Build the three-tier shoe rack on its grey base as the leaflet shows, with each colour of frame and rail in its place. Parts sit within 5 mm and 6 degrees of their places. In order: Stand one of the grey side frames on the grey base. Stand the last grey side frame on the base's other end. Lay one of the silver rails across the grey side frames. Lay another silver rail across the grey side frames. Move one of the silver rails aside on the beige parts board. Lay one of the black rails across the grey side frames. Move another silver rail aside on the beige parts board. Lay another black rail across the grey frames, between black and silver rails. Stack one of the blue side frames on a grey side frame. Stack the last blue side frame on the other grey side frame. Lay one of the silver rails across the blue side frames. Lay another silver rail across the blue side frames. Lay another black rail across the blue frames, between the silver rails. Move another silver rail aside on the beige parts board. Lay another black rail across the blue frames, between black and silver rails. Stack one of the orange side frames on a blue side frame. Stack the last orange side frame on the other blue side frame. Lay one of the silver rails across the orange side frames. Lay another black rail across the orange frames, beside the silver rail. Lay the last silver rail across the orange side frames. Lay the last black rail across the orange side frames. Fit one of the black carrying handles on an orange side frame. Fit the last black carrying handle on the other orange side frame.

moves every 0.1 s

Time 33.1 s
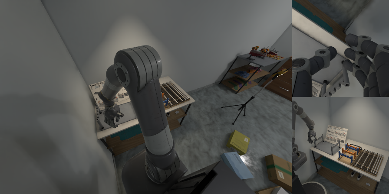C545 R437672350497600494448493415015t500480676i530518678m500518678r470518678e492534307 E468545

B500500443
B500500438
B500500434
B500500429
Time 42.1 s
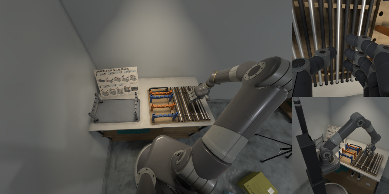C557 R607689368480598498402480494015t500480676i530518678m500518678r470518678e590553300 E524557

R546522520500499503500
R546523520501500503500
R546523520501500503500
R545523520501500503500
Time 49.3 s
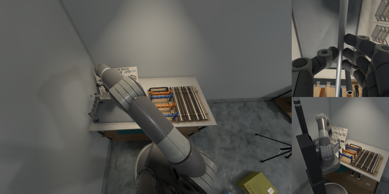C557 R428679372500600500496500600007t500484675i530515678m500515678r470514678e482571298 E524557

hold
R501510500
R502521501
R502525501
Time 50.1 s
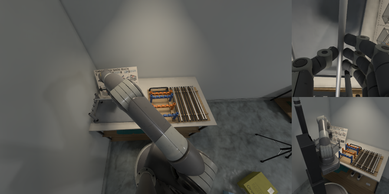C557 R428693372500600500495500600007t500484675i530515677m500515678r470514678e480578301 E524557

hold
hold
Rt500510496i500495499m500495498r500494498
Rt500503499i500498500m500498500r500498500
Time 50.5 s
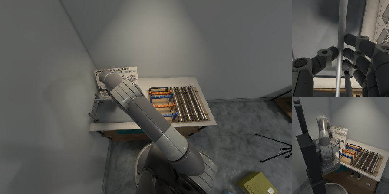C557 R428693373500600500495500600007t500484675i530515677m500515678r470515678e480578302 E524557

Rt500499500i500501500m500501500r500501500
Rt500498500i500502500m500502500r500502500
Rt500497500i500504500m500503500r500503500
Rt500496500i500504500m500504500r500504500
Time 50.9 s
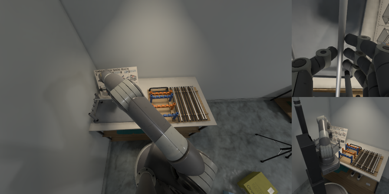C557 R428693372500600500496500600012t500482676i530517678m500517678r470517679e480578302 E524557

hold
Ri500501500r500503500
Rt500498500
hold
R501498500i500501500r500500499
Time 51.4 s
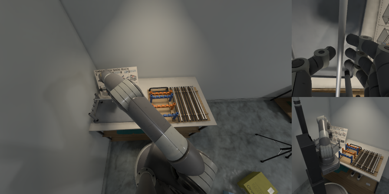C557 R428693372500600500496500600018t500478676i530519678m500520678r470520679e480578302 E524557

R501488500
R501476500
R507468500500499500500
R516467500500498500500t500502500i500498500m500498500r500498500
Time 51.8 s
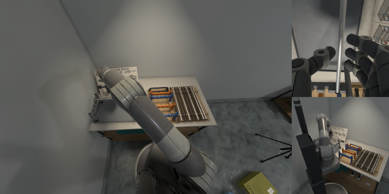C557 R431682373500600500495500600019t500478676i530520678m500520678r470520678e482572300 E524557

R532472502501496500500t500503499i500499500m500498499r500499500
R546480502501495500500t500502500i500498500m500498500r500498500e522468493
R554488502500494500500t500503499i500499500m500498499e524471495
R555494503501494500500t500500501m500500501
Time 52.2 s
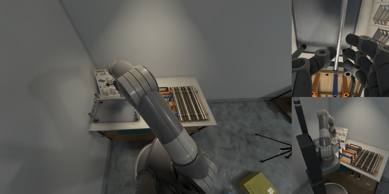C557 R451675374499600502486498599014t500481675i530518678m500518678r470518678e492559297 E524557

R555499503501494499500
R555500503501493499500
R555501503501493500500
R555502502501492500500m500500499
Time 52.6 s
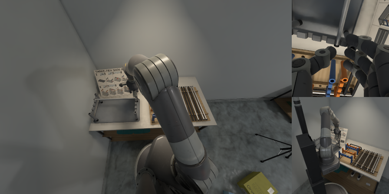C557 R472675375498600504477496597015t500480676i530518678m500518679r470518678e504550297 E524557

R556502502501491500500
R555502503502490500500
R555502503502489500500
R555503502502488501500
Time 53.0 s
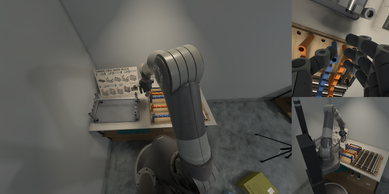C557 R499676377497600507460492591015t500480676i530518678m500518678r470518678e517544298 E524557

R555503502502487501500
R556503503503486501500
R556503503503486501500
R556503503502485501500e534498503
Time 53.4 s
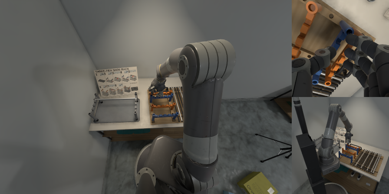C557 R524678378493599510442488580015t500480676i530518678m500518678r470518678e533541300 E524557

R555503503502484502500e536499504
R555503503503483503500e539501504
R556504503503483503500e541503504
R556506502502483502500
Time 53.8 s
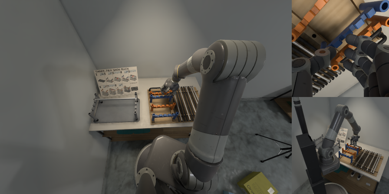C557 R545679379487599511426483565015t500480676i530518678m500518678r470518678e550541302 E524557

R556507503502483502500
R555508503502484503500
R555510503502485503500
R555512503502485503500
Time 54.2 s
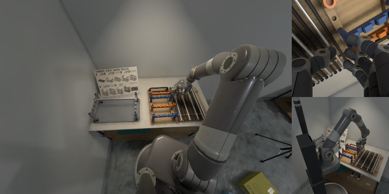C557 R572683381480597509412478541015t500480676i530518678m500518678r470518678e568546304 E524557

R554513503501486503500
R554514503501486503500
R553516503501487502500
R552518503501488502500
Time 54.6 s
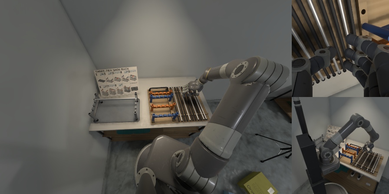C557 R596690382474596506406473522015t500480676i530518678m500518678r470518678e586557307 E524557

R552519503501489502500
R552520503501489502500
R551521503501489502500e526540509
R550522503500490502500e524544509
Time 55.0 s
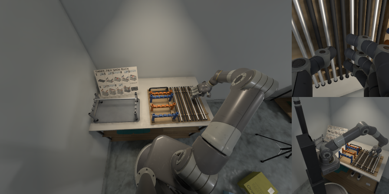C557 R619699384469595501405469505015t500480676i530518678m500518678r470518678e600574311 E524557

R548522503500491501500e523546507
R546522503501492501500e520548506
R538519502501493501500
R527514502500495500500
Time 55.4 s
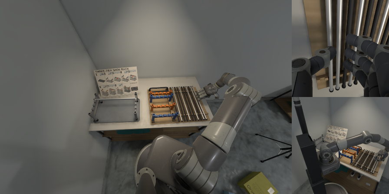C557 R636708385467594498406467494015t500480676i530518678m500518678r470518678e609595314 E524557

R514507501
hold
hold
hold
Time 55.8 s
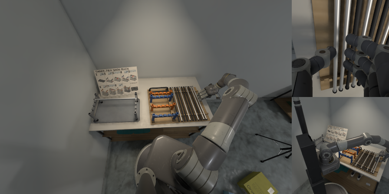C557 R639709385468595497406468493015t500480676i530518678m500518678r470518678e610600314 E524557

R499507501
R499515501
R499518500
R499516500
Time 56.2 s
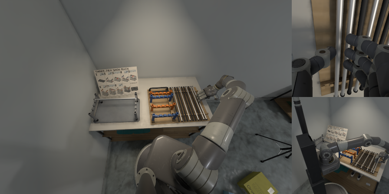C557 R639714385468595497406467493015t500480676i530518678m500518678r470518678e610604315 E524557

R499515500
R500514500t500505499i500497500m500497500r500497500
R500509500t500506499i500496500m500496500r500496500
R499505500
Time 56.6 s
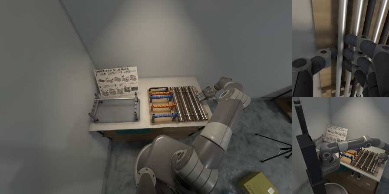C557 R639719385468595497406468493009t500483676i530516677m500515678r470515678e610608316 E524557

R499503500t500501500i500501501m500501501r500501501
Rt500505498i500499500m500499500r500499500
Rt500510495i500496498m500496498r500496498
Rt500514493i500494497m500494497r500493497
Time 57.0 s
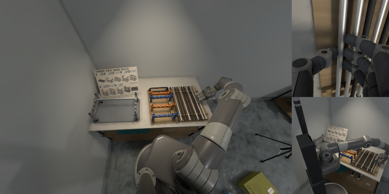C557 R639719385468595497406468493008t500484675i530515677m500515677r470515678e610608316 E524557

R499501500t500513494
R499491500i500493498m500493498
R498478500t500512495r500493498
R497465499
